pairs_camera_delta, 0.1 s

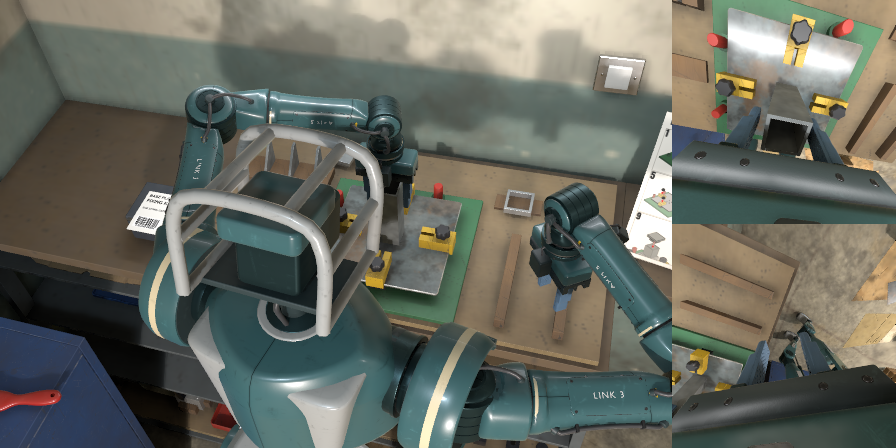R 361 112 1260, 9 65 76, 29 71 -64, 44. L 104 -53 1494, 9 65 75, 95 17 -26, 63. Base. Camera 1280, -9 -65 -76

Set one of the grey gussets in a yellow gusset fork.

R: position x=+0 y=+0 z=+0 | L: position x=-3 y=-20 z=-21 rotation rx=+0.0 ry=+0.1 rz=-0.1 | base forward=+0 left=+0 turn_left=+0.0
